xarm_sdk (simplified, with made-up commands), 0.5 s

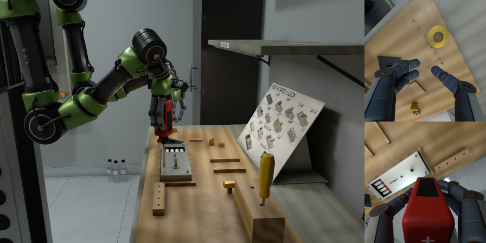R 433 -170 212, 1 0 -100, -43 -90 -1, 36, tips 0 -24 144, 12 30 146, -12 27 147. L 489 317 96, 0 1 -100, 66 75 0, 21, tips 0 20 145, 12 -19 146, -12 -19 146. Base. Camera 439 -1056 465, 5 96 -27, 100 -5 0
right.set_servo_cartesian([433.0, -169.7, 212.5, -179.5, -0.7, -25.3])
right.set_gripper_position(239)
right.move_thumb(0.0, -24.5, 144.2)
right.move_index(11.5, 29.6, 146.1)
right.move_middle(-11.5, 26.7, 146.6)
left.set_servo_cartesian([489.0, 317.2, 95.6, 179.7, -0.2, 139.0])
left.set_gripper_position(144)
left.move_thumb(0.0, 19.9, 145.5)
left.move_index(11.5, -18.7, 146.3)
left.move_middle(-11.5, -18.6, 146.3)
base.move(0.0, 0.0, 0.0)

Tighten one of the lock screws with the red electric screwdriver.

right.set_servo_cartesian([432.2, -170.8, 211.9, -179.5, -0.7, -25.4])
right.set_gripper_position(141)
right.move_thumb(0.0, 9.6, 128.2)
right.move_index(11.5, -1.3, 135.1)
right.move_middle(-11.5, -6.2, 133.5)
left.set_servo_cartesian([488.7, 317.0, 95.8, 179.7, -0.2, 139.0])
left.move_thumb(0.0, 20.2, 145.6)
left.move_index(11.5, -18.6, 146.7)
left.move_middle(-11.5, -18.5, 146.7)
base.move(0.0, 0.1, 0.0)
